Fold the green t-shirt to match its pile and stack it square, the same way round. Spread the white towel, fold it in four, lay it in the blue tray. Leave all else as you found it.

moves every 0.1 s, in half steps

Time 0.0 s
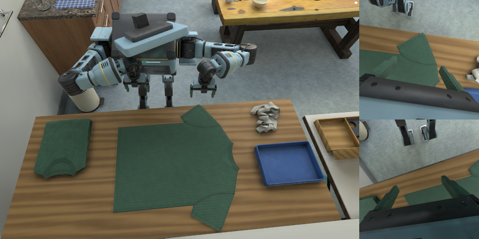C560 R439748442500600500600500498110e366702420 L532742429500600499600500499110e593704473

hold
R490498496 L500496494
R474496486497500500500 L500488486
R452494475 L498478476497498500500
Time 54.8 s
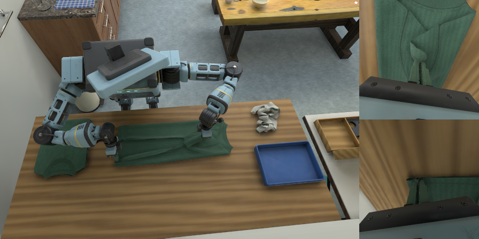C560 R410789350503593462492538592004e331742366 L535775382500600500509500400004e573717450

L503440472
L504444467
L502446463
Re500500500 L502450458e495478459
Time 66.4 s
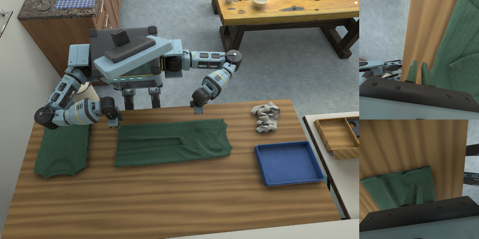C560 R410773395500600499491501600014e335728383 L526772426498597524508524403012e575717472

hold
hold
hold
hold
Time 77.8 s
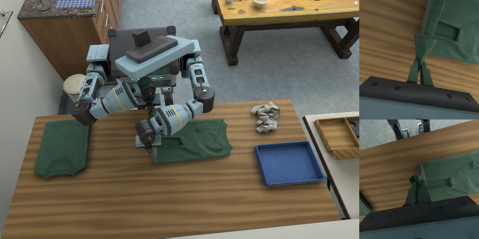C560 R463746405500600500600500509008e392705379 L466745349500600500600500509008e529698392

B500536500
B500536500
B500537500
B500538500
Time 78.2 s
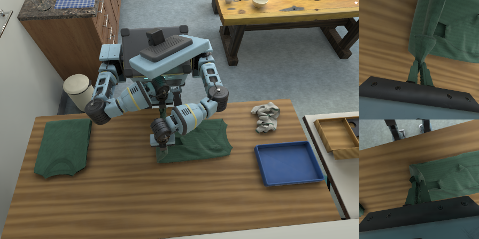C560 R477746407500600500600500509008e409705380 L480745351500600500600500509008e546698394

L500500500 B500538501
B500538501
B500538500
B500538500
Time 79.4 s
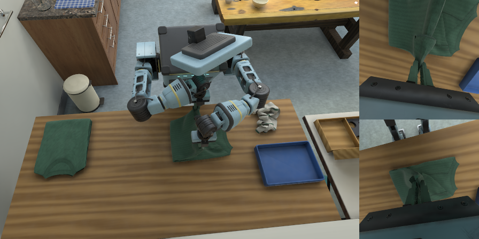C560 R526746411500600500600500509008e455705384 L529745355500600500600500510008e592698398

B500521500
B500519500
B500516500
B500513500
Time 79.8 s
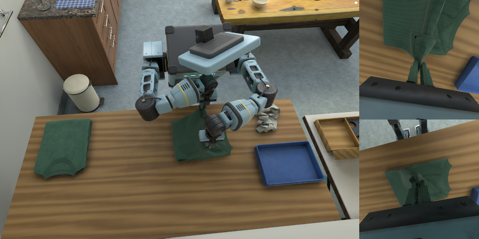C560 R534746412500600500600500509008e463705385 L537745356500600500600500510008e601698399

B500509500
B500506500
hold
hold
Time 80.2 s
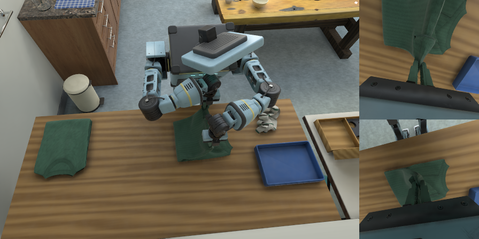C560 R537746412500600500600500509008e466705385 L540745356500600500600500510008e603698400

hold
hold
hold
hold
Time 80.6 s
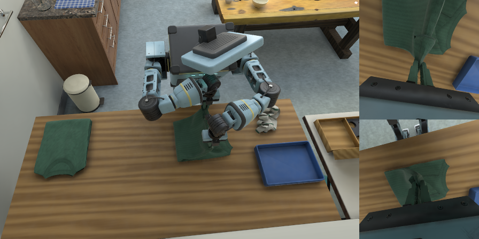C560 R537746412500600500600500509008e466705385 L540745356500600500600500510008e603698399

hold
hold
hold
R507508501500500503500 L507508501500500503500
R514518503 L514516503499500504500
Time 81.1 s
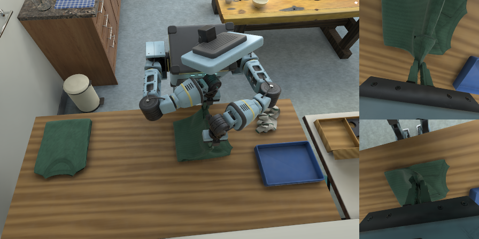C560 R538748412499600500600501509008e467705385 L541746357499600500600501510008e604698400

R523528503500500506500 L524528501499500507500
R530536504499500510500 L527536501500500508500
R531542502499500510500 L530542504499500510500
R531542502499500510500 L530542504499500510500
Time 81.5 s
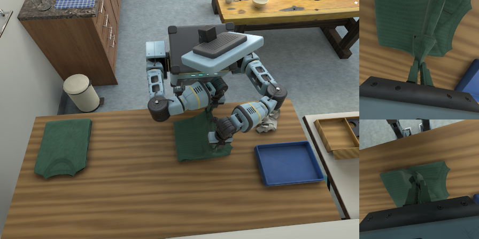C560 R543755413493600499599507509008e476708386 L546753357493600499599507510008e614704401

R528544503499500510500 L527542501499500510500
R527544504499500510500 L525544503500502511500
R525546503500500511500 L525546503499500513500e541526512
R524546501499500513500 L524546501499500513500
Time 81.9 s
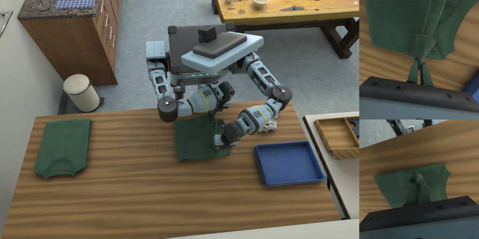C560 R549765413485599499598515509008e486712387 L552763357485599499598515509008e623710403

R523546503499500513500 L523546503499500513500
R520546503497500511500 L520548503499500513500
R517548503499500513500 L517548503499500513500
R517548503500500511500 L517550503499500513500
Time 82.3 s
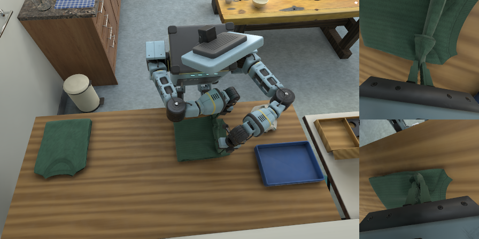C560 R554777414474596498596526509008e495716390 L557775358474597498596526509008e631718407

R516548501500500511500 L516550501499500513500
R513548501497500511500 L513548501499500513500
R508538500497500509500 L508536500499500510500
R506522500500500506500 L503522500499500507500
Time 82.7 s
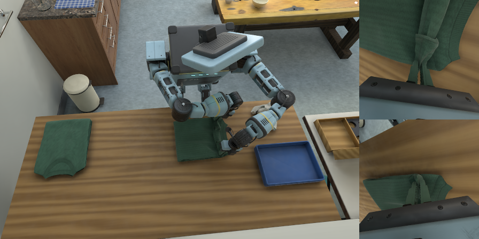C560 R557786414467594497594534509008e502722393 L560784358466594497594534509008e636726410

R501510501 L500510500
hold
hold
hold
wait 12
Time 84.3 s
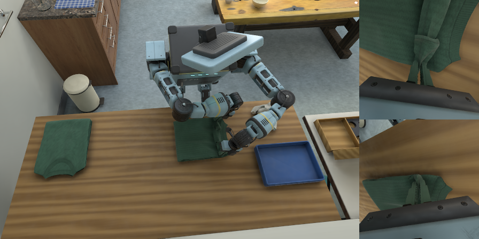C560 R557786414466594497594534509008e503722393 L560785358466594497593534509008e636727410

R503500500500500497510 L503500500500500497510
R507498499500500494520 L507500501500500494520
R511498500501500490500 L510498501501500490500e494484494
R513498501501500487500 L513498501503500486500e491478492
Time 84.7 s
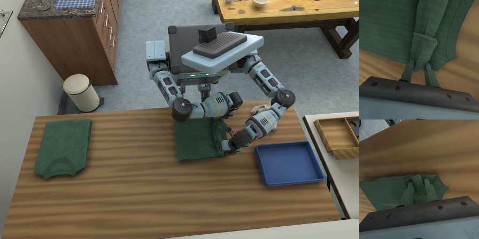C560 R558786414470595497595530509028e502722393 L561784358470595497595530509028e636725410

R509498503501500487500e489498494 L511498500500500486500
R504500501501500490500e484494493 L506500500500500489500
R503500500501500493500
hold
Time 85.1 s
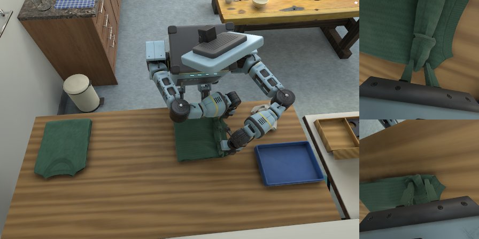C560 R560786415478597498597522509028e500722392 L562784358478597498597523509028e634722408

hold
hold
hold
R500490500500500497500 L500492500500500497500
R500480500500500494500 L500480500500500494500
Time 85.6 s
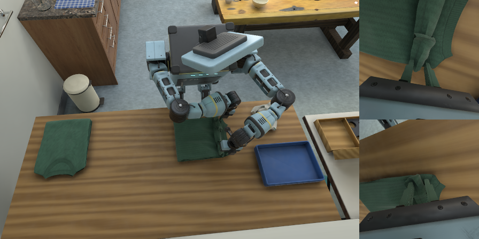C560 R560785414479598498597521509028e499722392 L563783358479598498597521509028e634722408

R496468499500500492500 L497468500501500490500
R490462499501500487496 L493462499503500486496
R477474495503500486500 L479472502503500486500
R465490488501500487497 L463488506501500487497
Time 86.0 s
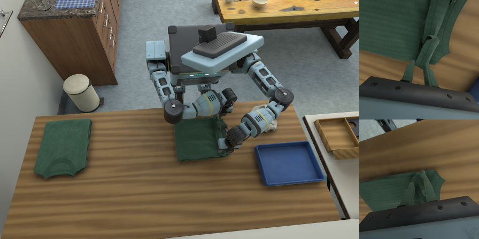C560 R556778414489599499599512510021e492719389 L559777359488599499599512509021e629717405

R457498486501500490500 L456498508500500489500
R457500486500500492497 L456500508500500492497
R457500486500500492500 L459500508501500493500
R457500486501500493496 L459500508501500493496
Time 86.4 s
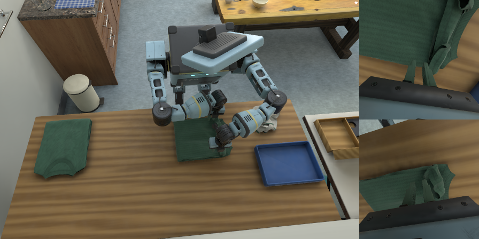C560 R548778411495600499599505510018e478720386 L551776360494600500599506509018e619716401

R460506486501500493500e446500495 L462506508500500492500
R469514489501500493500 L468514505500500492500
R482528493 L480528503e472506492
R496538499 L496538501501500499500
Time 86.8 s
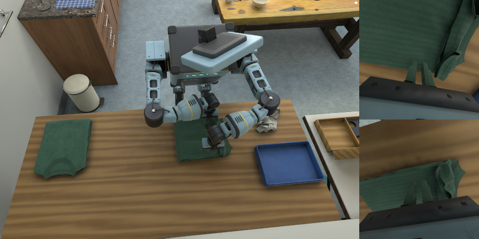C560 R541783409500600500600500510014e468722385 L544781361500600500600500509014e611716399

R516530501500500500500 L516530501
R534516502 L533516504
R544506504 L544506504
R547502507 L548502505
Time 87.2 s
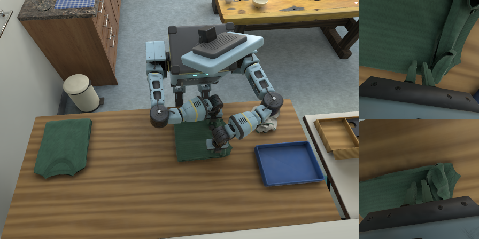C560 R548786409500600500600500510014e474725385 L551784362500600500600500509014e616718400

R548500505 L548500505
R548500505 L547500504
R548500505 L547500504e540492517
R548500505 L548502505e537492517
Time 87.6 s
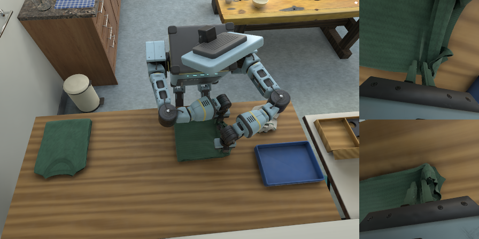C560 R559786410499600500600501510014e485726387 L562784363500600500600500509014e625718404

R548500505 L548502505
R545502505 L548502505
R548502505 L548500505
R547498504 L547498504
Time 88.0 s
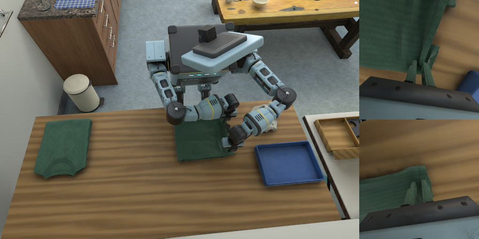C560 R570786411499600500600501510014e495726390 L573784364500600500600500509014e634718408

R541490504e535490512 L541490504
R534480505e531484511 L534480502
R523466503e518480507 L523468500
R513456501e509478503 L513456501
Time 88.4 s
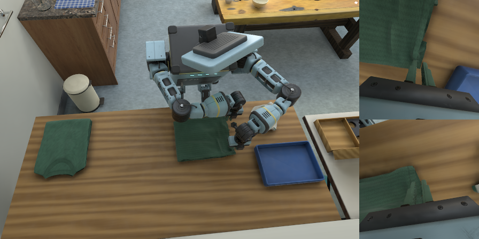C560 R576781412500600500600500510014e502723393 L579779365500600500600500509014e639715412

R507454501e507476501 L506452503
R503456500e503476500 L504454499
R501466499 L503466500
R500478500 L501480499
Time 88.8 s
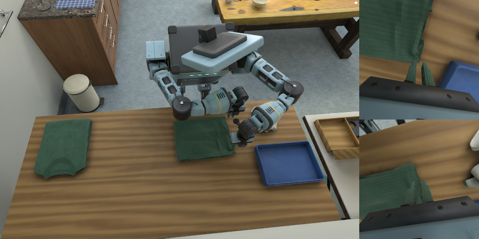C560 R577772412500600500600500510014e503718393 L580770365500600500600500509014e640711413

L500492500
R500498500
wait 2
B500499500
B498495500
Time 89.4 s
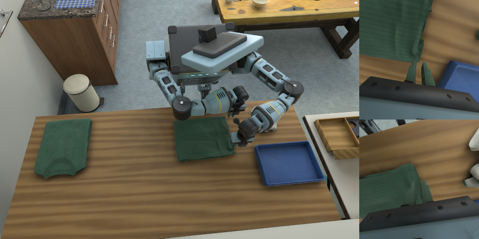C560 R577771412500600500600500510014e503718393 L580770365500600500600500509014e640711413

B496490500
L497498500 B495484500
B493479500
B492475500
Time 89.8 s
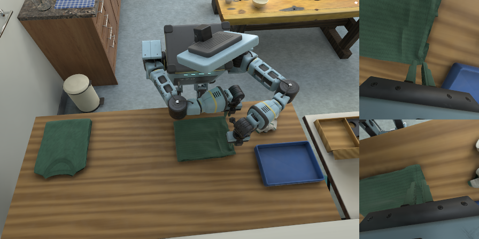C560 R570771414500600500600500510014e496718395 L573770366500600500600500509014e634711414

B491471500
B490468500
B489466500
B488465500
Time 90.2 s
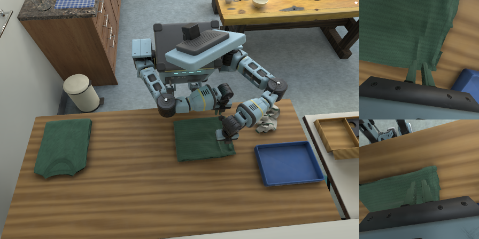C560 R556771417500600500600500510014e482718398 L559770369500600500600500509014e619711417

B488465501
B488465501
B489466500
B490468500
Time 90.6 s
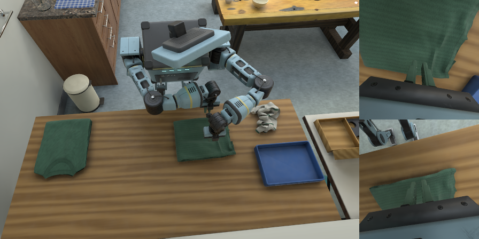C560 R540771421500600500600500510014e466718401 L543770373500600500600500510014e603711421

B491472500
B492476500
R503500500 B493480500
B495484500
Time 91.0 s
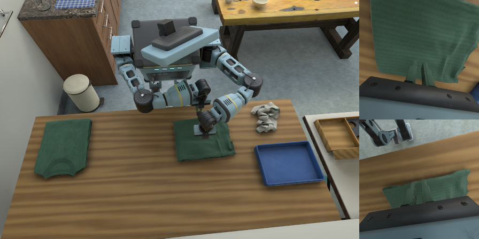C560 R528771423500600500600500510014e454718404 L532770376500600500600500510014e592711424

B497489500
B498494500
hold
hold
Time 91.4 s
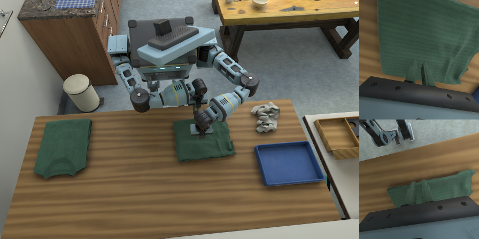C560 R525771424500600500600500510014e451718405 L528770376500600500600500510014e589711424

hold
hold
hold
hold
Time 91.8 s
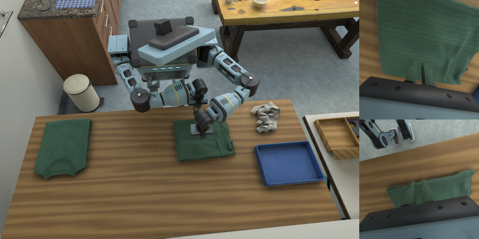C560 R526771424500600500600500510014e451718405 L529770376500600500600500510014e589711424

hold
R499500499 L497500497500506500500
R494500497500500500503 L494500494500516500503
R489500494 L493500493500526500500
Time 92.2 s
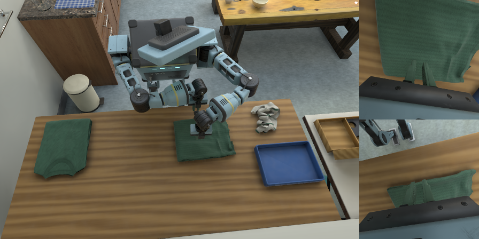C560 R525771423500600500600500510017e451718404 L528770376500600500600500501017e588711424

R487500493 L490500490500532500500
R487502493 L489502489500534500500
R487502493500500500503 L489502489500536500504
R487502493 L489500489500536500500
